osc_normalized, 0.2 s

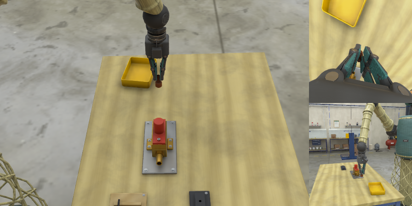R 742 -216 121, -1 0 -100, 77 -63 -1, 11. Base. Camera 15 -1209 1026, 44 62 -65, 79 -61 -5

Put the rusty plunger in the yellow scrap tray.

[0.054, 0.277, 0.058, 0.000, 0.000, 0.000, 1.00, 0.000, 0.000, 0.000]
